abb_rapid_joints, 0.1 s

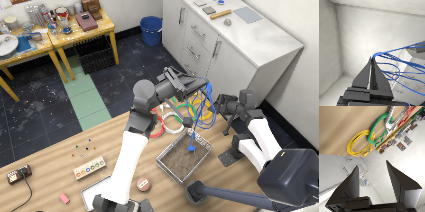R joints -23 -56 155 27 63 16, 283 -298 111, 84 14 -52, 16 86 48, 75. L joints 47 -10 83 -2 48 100, 192 -59 556, -1 -97 24, 4 -24 -97, 5. Camera -99 274 1039, 48 -30 -83, -50 -87 2
T_ROB_R: MoveAbsJ [-23.0,-56.4,154.9,27.4,62.9,16.2], vmax, fine, tool0;
T_ROB_R: g_MoveTo 75.0;
T_ROB_L: MoveAbsJ [47.3,-9.6,82.8,-1.8,48.0,100.3], vmax, fine, tool0;
T_ROB_L: g_MoveTo 4.7;

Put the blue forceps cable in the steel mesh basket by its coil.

T_ROB_L: MoveAbsJ [44.2,-16.7,96.7,-9.9,41.1,102.0], vmax, fine, tool0;
T_ROB_L: g_MoveTo 2.8;
